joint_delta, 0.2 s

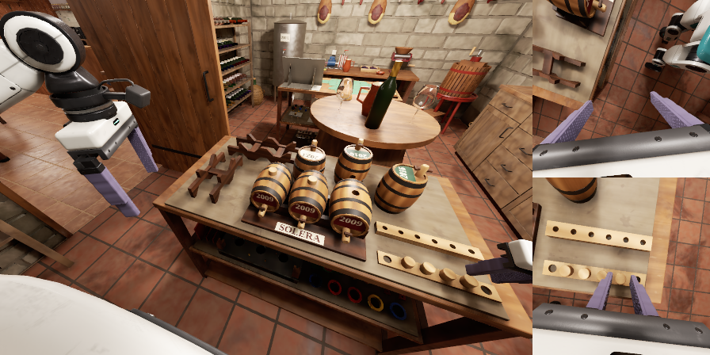R joints 76 75 -85 101 77 -68 29, 488 -420 87, 26 0 -96, 0 -100 0, 38. L joints 74 84 -47 122 104 -114 -20, 320 389 271, 0 0 -100, -86 -50 0, 128. Torso joints 399. Base. Head 20 42. Camera 149 29 555, 70 25 -67, 34 -94 0

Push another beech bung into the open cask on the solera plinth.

R495496484495492519503500 L499500500500499501500500 B500500500
